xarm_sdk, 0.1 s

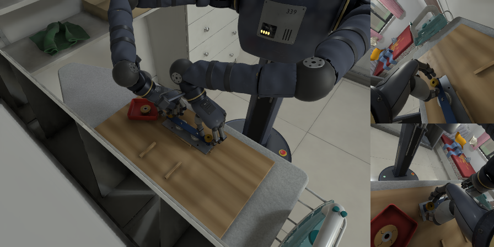R 446 -220 937, 0 0 -100, -59 81 0, 33, tips 15 23 124, 24 71 125, 6 71 125, -10 40 66, -22 39 59. L 472 -58 937, 0 0 -100, -17 -99 0, 33, tips 15 -23 124, 24 -71 125, 7 -71 126, -10 -40 66, -21 -39 59. Base. Camera 859 129 1536, -52 -36 -78, -52 85 -5
right.set_servo_cartesian([445.6, -219.5, 936.9, 179.8, 0.0, -143.7])
right.set_gripper_position(292)
right.move_thumb(15.1, 23.0, 124.0)
right.move_index(23.8, 70.9, 125.3)
right.move_middle(6.2, 71.1, 125.4)
right.move_ring(-9.7, 39.9, 65.9)
right.move_little(-21.6, 39.3, 59.4)
left.set_servo_cartesian([472.5, -57.8, 936.8, -179.9, 0.1, -9.7])
left.set_gripper_position(292)
left.move_thumb(14.6, -23.0, 124.2)
left.move_index(23.9, -70.9, 125.1)
left.move_middle(6.5, -71.3, 125.5)
left.move_ring(-9.6, -39.9, 65.8)
left.move_little(-21.5, -38.7, 59.4)
base.move(0.0, 0.0, 0.0)

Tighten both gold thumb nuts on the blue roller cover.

right.set_servo_cartesian([446.1, -219.6, 936.5, 180.0, -0.1, -143.7])
right.set_gripper_position(294)
right.move_thumb(15.3, 23.1, 124.0)
right.move_index(23.8, 70.3, 125.2)
right.move_middle(6.2, 71.1, 125.3)
right.move_ring(-9.8, 39.8, 65.8)
right.move_little(-21.4, 39.4, 59.4)
left.set_servo_cartesian([473.1, -57.2, 936.3, -179.9, 0.2, -9.9])
left.set_gripper_position(297)
left.move_thumb(14.1, -23.6, 124.2)
left.move_index(23.5, -70.7, 125.1)
left.move_middle(6.5, -71.4, 125.5)
left.move_ring(-9.7, -39.9, 65.7)
left.move_little(-21.3, -38.6, 59.4)
